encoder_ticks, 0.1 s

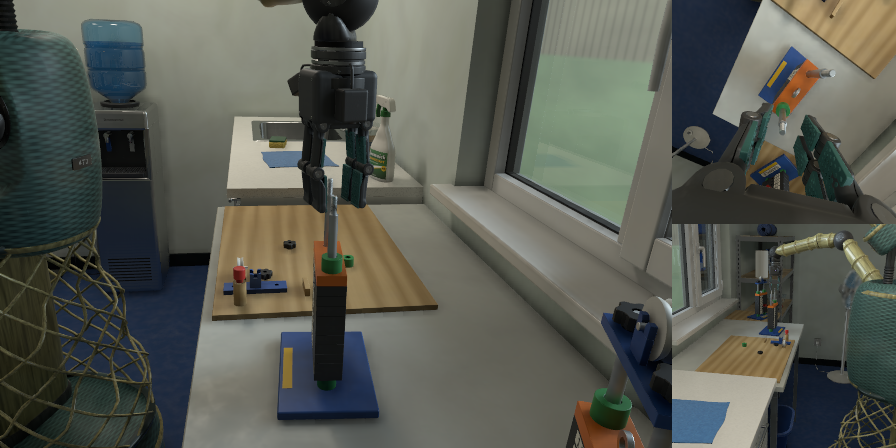R joints 136 20 14 64 -24 -74 54, 913 -378 310, 1 0 -100, 77 63 1, 40. Torso joints 619. Base. Camera 1065 -972 494, -23 91 -35, 97 26 4
3595,2274,2204,2780,1770,1207,2660,40,619,0,0,2048

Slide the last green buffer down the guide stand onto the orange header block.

3611,2263,2213,2766,1769,1177,2674,44,619,0,0,2048
